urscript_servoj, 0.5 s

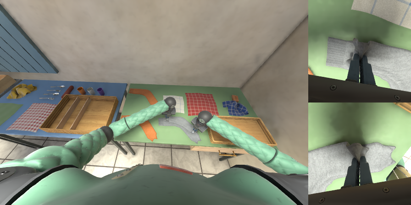R joints 0 55 -34 121 43 -85 100, 478 -343 854, 0 0 -100, -82 -57 0, 4. L joints 32 12 -64 96 34 -99 66, 600 -123 854, 0 0 -100, 1 -100 0, 4. Torso joints 916. Base. Head 0 52. Camera 136 -6 1668, 61 0 -79, 0 -100 0
servoj([0.0045, 0.9532, -0.5945, 2.1205, 0.7427, -1.4808, 1.7506]) # right
rq_move(246) # right
servoj([0.5527, 0.2115, -1.1150, 1.6762, 0.5888, -1.7237, 1.1435]) # left
rq_move(246) # left
set_torso([0.916])
set_base([0.000, 0.000, 0.0000])
set_head([0.0000, 0.9074])

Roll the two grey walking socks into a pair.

servoj([-0.0361, 0.9324, -0.6200, 2.1109, 0.6854, -1.4456, 1.7650]) # right
rq_move(251) # right
servoj([0.5113, 0.2393, -1.1295, 1.6879, 0.5634, -1.6869, 1.1451]) # left
rq_move(251) # left
